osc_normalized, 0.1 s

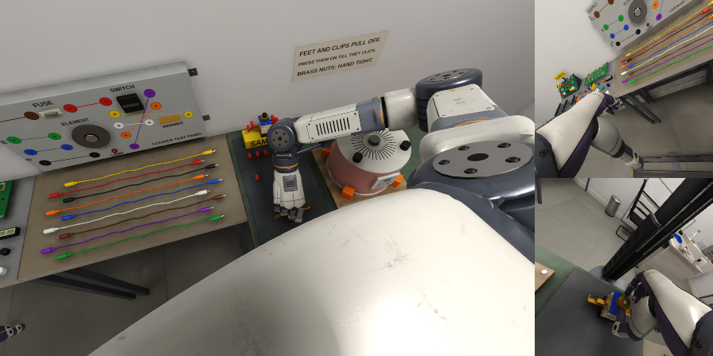R 305 -256 851, -1 1 -100, -90 43 1, 17, tips 17 24 106, 17 70 108, 6 44 74, -10 40 66, -21 39 60. L 319 380 932, 0 0 -100, -100 0 0, 96, tips 15 12 123, 21 -106 124, 4 -106 125, -13 -107 122, -28 -104 102. Base. Head -34 60. Camera 105 -37 1524, 41 -28 -87, -56 -83 0

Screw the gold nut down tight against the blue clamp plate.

[-0.005, 0.000, -0.001, 0.007, 0.002, 0.326, 0.64, 0.000, 0.000, 0.000, 0.000, 0.000, 0.000, 0.000, 0.000, 0.000, 0.000, 0.000, 0.000, 0.000, 0.000, 0.000, 0.000, 0.000, 0.000, 0.000, 0.000, 0.000, -1.00, 0.000, 0.000, 0.000, 0.000, 0.000, 0.000, 0.000, 0.000, 0.000, 0.000, 0.000, 0.000, 0.000, 0.000, 0.000, 0.000, 0.000, 0.000, 0.000, 0.000]
